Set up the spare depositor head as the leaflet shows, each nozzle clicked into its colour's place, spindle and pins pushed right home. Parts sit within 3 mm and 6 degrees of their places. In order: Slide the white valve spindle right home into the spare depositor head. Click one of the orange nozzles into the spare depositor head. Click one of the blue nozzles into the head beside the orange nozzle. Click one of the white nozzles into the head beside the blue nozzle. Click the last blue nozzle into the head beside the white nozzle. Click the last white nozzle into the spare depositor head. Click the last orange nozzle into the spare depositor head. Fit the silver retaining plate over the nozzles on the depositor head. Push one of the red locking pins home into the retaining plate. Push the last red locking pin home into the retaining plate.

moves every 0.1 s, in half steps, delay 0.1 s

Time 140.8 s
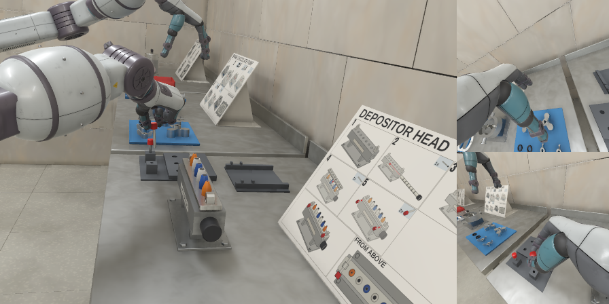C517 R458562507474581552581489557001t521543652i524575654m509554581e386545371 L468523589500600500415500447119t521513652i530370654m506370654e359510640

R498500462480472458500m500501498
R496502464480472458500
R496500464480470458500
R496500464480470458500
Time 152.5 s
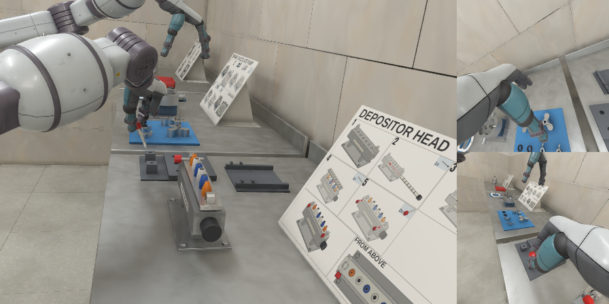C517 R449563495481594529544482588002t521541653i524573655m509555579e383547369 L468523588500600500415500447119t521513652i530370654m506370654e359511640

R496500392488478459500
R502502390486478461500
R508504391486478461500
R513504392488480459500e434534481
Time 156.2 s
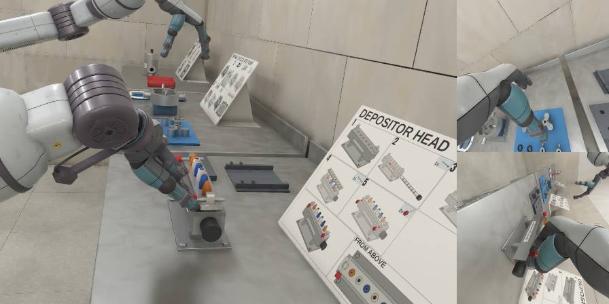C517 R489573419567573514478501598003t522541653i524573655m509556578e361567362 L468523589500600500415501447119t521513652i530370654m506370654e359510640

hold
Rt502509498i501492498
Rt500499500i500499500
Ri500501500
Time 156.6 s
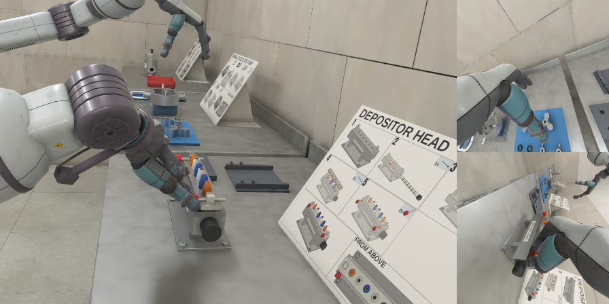C517 R489573419567573514479501598004t521540653i524574655m509556578e360567362 L468523588500600500415501447119t521513652i530370654m506370654e359510640

hold
Rt501500500i500501500
Ri500501500
Rt500496500i499506500m500500501
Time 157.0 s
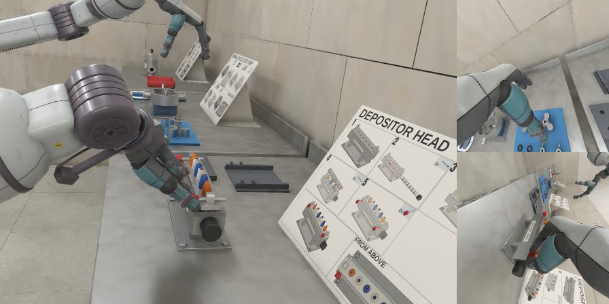C517 R489573419567573514479501598006t522539653i524575655m509556579e360567362 L468523589500600500415501447119t521513652i530370654m506370654e359510640

Rt500491499i498511499m500501504
Ri498513499m500498508
Rt500496500i498511499m500498510
Ri499508500m500499506
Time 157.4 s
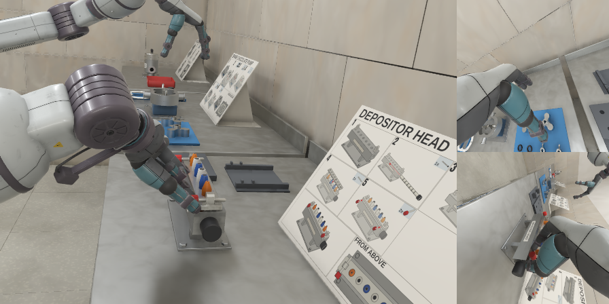C517 R489573419567573514478501598019t521531653i523586654m509555586e360567362 L468523588500600500415501447119t521513652i530370654m506370654e359510640

Rm500501504
Ri499502501m500500503
Rm500499504
Ri500499501m500500502
Ri500499501m500500502
Ri500498501
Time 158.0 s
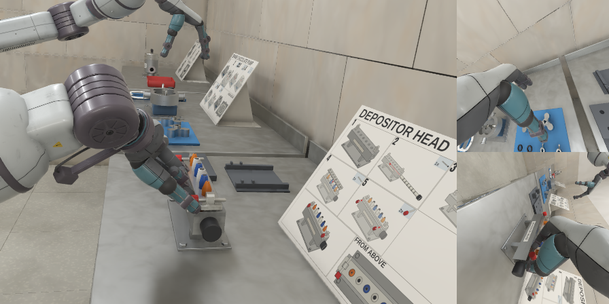C517 R489573419567573515478500598019t521531653i522587655m509554593e360567362 L468523589501600500415501447119t521513652i530370654m506370654e359510640

Ri500498500
R500496500i500498500
R496484498i500497500
R490472497
R485466496
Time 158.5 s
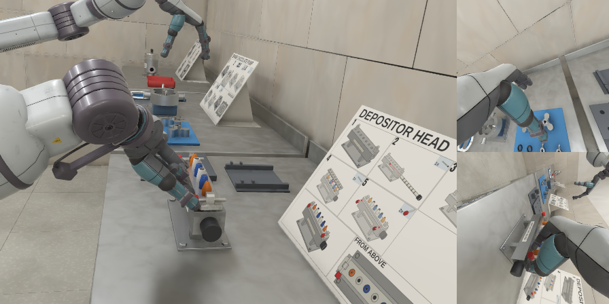C517 R488569419567573514479501598018t521531653i523585655m509554593e360567363 L469523589500600500415500447119t521513652i530370654m506370654e359510640

R481462494
R479454491
R474446484e499492498
R469434473e499494498
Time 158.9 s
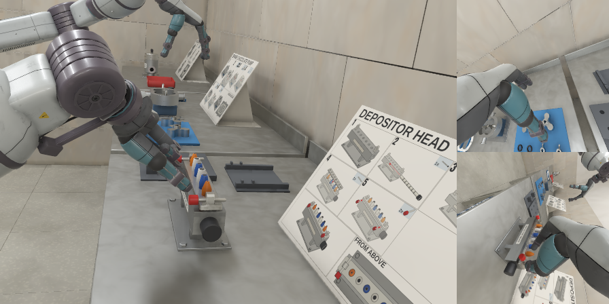C517 R483559417567573514479501598017t521531653i523584655m509554593e360567362 L468523589500600500415500447119t521513652i530370654m506370654e359510640

R466432470e499494498
R467438472e502494499
R475452479e502492499
R484468484
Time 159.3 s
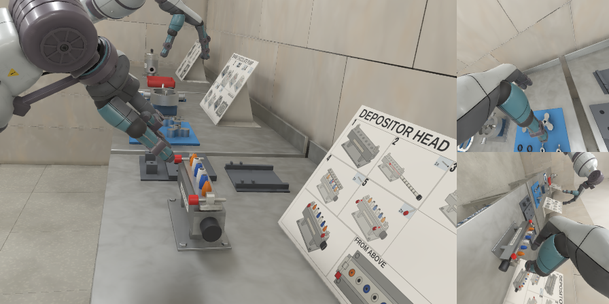C517 R476546411567573514479501598017t521531653i523584655m509554593e360566362 L468523589500600500415500447119t521513652i530370654m506370654e359511640

R491482491
hold
hold
hold
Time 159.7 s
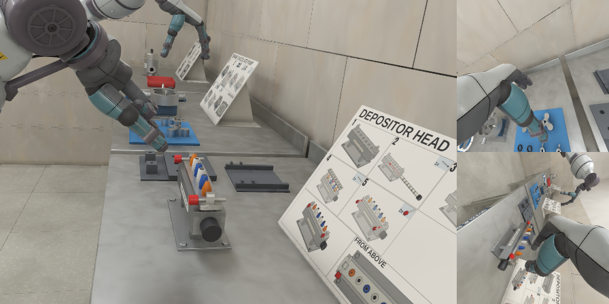C517 R475544410567573514479501598017t521531653i523584655m509554593e360566362 L468523589500600500415500447119t521513652i530370654m506370654e359510640

R498506514
R496514532
R493524552
R490532569
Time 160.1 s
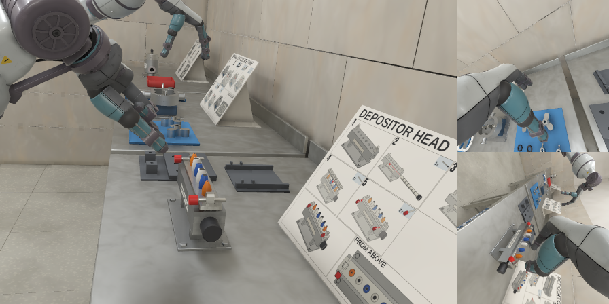C517 R474547416567573514479501598017t521531653i523584655m509554593e359567362 L468523588500600500415501447119t521513652i530370654m506370654e359510640

R488540585e486508498
R486544594502498499500e486506498
R485546595e489506498
R485546595e494504499
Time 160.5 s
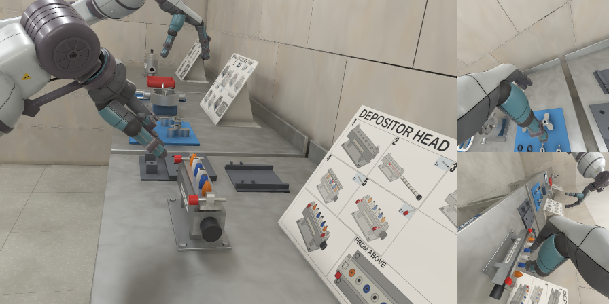C517 R471556435567573514479501598017t521531653i523584655m509554593e357568362 L468523589500600500415500447119t521513652i530370654m506370654e359510640

R486546597502498499500
R487544598
R486544594e509488499
R489542587
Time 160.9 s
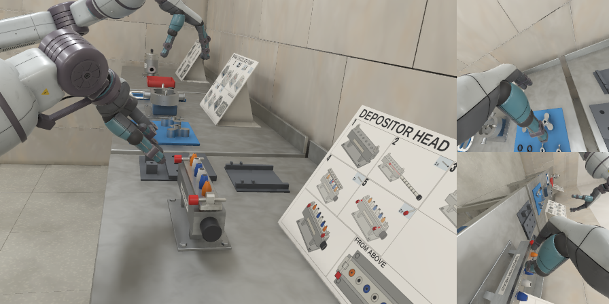C517 R468566456567572515478501598017t521531653i523584655m509554593e358567362 L468523589500600500415500447119t521513652i530370654m506370654e359510640

R506538563502498499500
R523530535
R528520515502500499500
R523506508
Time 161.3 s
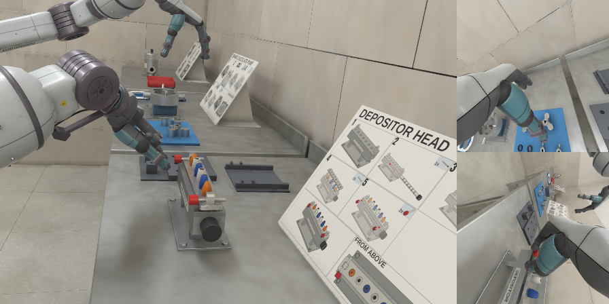C517 R471572465568572515478500598017t521531653i523584655m509554593e363564363 L468523589500600500415501447119t521513652i530370654m506370654e359510640

R515500504
R511498502
R507500500
hold
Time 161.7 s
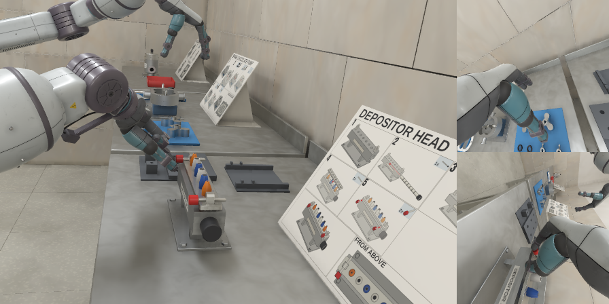C517 R474572466568572515478500598017t521531653i523584655m509554593e365563363 L468523589500600500415501447119t521513652i530370654m506370654e359510640

Ri500500499
hold
R498500501
R486496498i500501500
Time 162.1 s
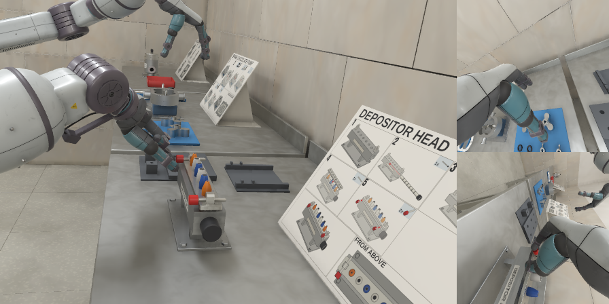C517 R474572466568572515478500598017t521531653i523584654m509554593e365563363 L468523589500600500415500447119t521513652i530370654m506370654e359511640

R471488491
R464466481
R464446474e479508495
R469434471e489502498
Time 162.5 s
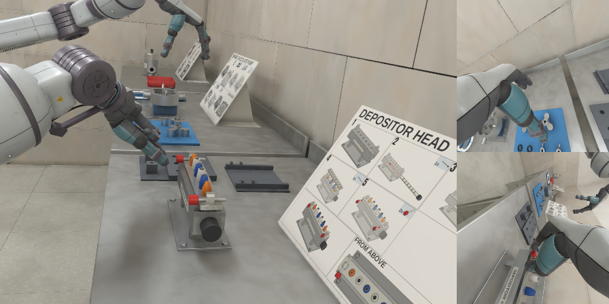C517 R467565462568571515478500598017t521531653i523584654m509554593e360566362 L468523588500600500415500447119t521513652i530370654m506370654e359510640

R473434470e494502499
R481446477e496504498
R488466484
R494482492
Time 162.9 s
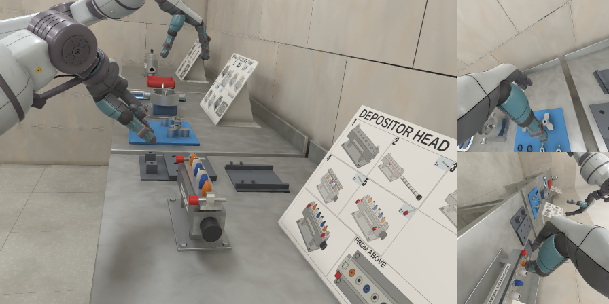C517 R463554457568572515478500598017t521531653i523584654m509554593e360566362 L468523589500600500415500447119t521513652i530370654m506370654e359510640

R499494498
hold
hold
hold
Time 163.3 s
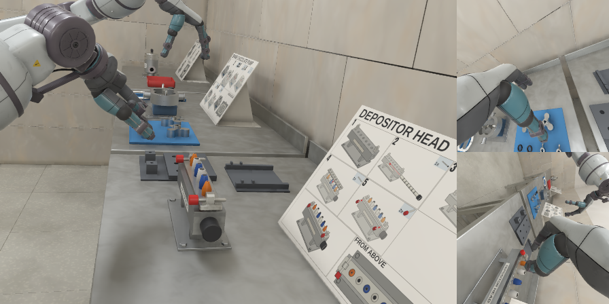C517 R462553457568572515478500598017t521531653i523584654m509554593e360566362 L468523589500600500415500447119t521513652i530370654m506370654e359510640

hold
hold
hold
hold
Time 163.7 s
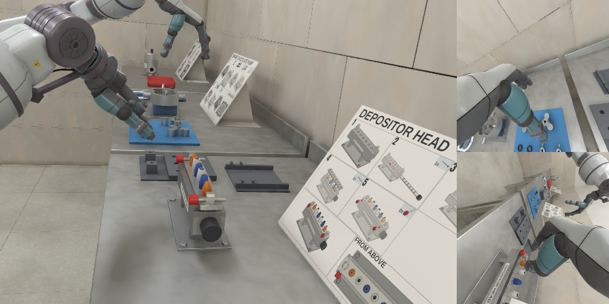C517 R462553457568572515478500598017t521531653i523584654m509554593e360566362 L468523589500600500415501447119t521513652i530370654m506370654e359510640

hold
hold
hold
hold
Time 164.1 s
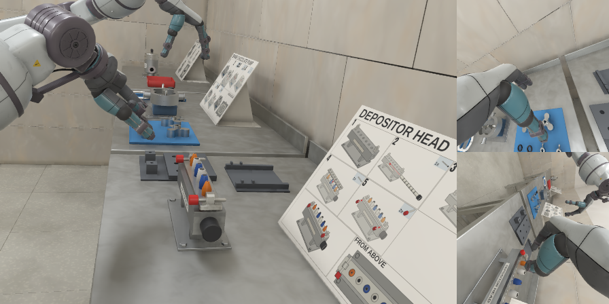C517 R462553457568572515478500598017t521531653i523584654m509554593e360566362 L468523589500600500415501447119t521513652i530370654m506370654e359510640

done
